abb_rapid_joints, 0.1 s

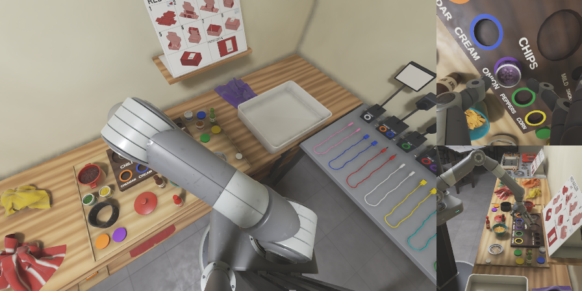R joints -69 55 -22 88 16 47 19, 430 500 100, 3 2 -100, 100 6 3, 61, tips 0 -43 176, 30 121 160, 0 41 178, -30 121 160. Torso joints 869. Base. Camera 7 160 922, 51 2 -86, 4 -100 0
MoveAbsJ [-69.0,55.4,-22.0,87.7,15.6,46.8,19.3], vmax, fine, tool0;
g_MoveTo 61.1;
Set_thumb [0.0,-43.3,175.9];
Set_index [30.3,121.2,160.1];
Set_middle [0.0,41.1,178.3];
Set_ring [-30.3,121.2,160.1];
Set_torso [869.3];
Set_base [0.0,0.0,0.0];

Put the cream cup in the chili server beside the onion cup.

MoveAbsJ [-66.2,52.8,-21.9,92.0,19.0,44.4,15.8], vmax, fine, tool0;
g_MoveTo 61.4;
Set_thumb [0.0,-43.8,176.0];
Set_index [30.3,125.4,155.9];
Set_middle [0.0,41.5,178.4];
Set_ring [-30.3,125.4,155.9];
